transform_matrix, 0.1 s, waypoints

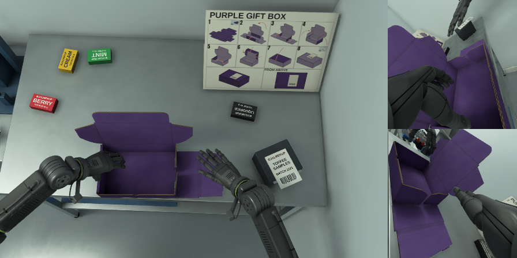R 613 -243 956, 19 19 -96, 70 66 27, 25, tips 47 87 63, 23 120 81, 4 129 85, -15 119 86, -34 103 72. L 608 81 971, 4 -11 -99, -53 84 -11, 70, tips 12 2 104, 17 -80 105, 4 -80 105, -11 -81 102, -23 -80 90. Base. Camera 325 -182 2160, 34 1 -94, 5 -100 1
right matrix: -0.687 0.701 0.194 0.613 0.727 0.661 0.186 -0.243 0.002 0.269 -0.963 0.956; gripper: 0.025; thumb: 0.047 0.087 0.063; index: 0.023 0.120 0.081; middle: 0.004 0.129 0.085; ring: -0.015 0.119 0.086; little: -0.034 0.103 0.072
left matrix: -0.849 -0.527 0.036 0.608 -0.528 0.843 -0.108 0.081 0.026 -0.111 -0.994 0.971; gripper: 0.070; thumb: 0.012 0.002 0.104; index: 0.017 -0.080 0.105; middle: 0.004 -0.080 0.105; ring: -0.011 -0.081 0.102; little: -0.023 -0.080 0.090
base: 0.000 0.000 0.000

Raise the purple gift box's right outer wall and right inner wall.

right matrix: -0.677 0.710 0.195 0.614 0.736 0.653 0.177 -0.247 -0.001 0.263 -0.965 0.958; index: 0.023 0.121 0.081; ring: -0.016 0.120 0.083; little: -0.033 0.102 0.072
left matrix: -0.677 -0.736 0.013 0.627 -0.736 0.676 -0.026 0.055 0.010 -0.027 -1.000 0.972; gripper: 0.069; thumb: 0.013 0.002 0.104; index: 0.017 -0.081 0.105; little: -0.023 -0.081 0.090
base: 0.000 0.000 0.001
